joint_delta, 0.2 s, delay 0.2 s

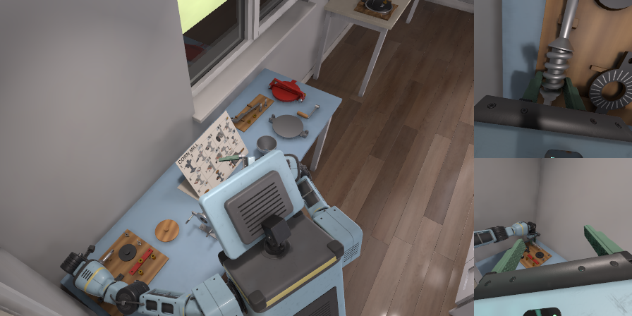R joints 98 16 -29 131 -120 75 10, 391 22 553, 46 89 -7, 82 -39 41, 110. L joints 82 47 -31 29 -124 82 -94, 562 639 39, 14 -5 -99, -90 -41 -11, 39. Torso joints 440. Base. Camera -224 326 1561, 52 -31 -80, -52 -85 -1

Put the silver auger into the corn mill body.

R499501501501500500500500 L438565530678546551579462 B500500500
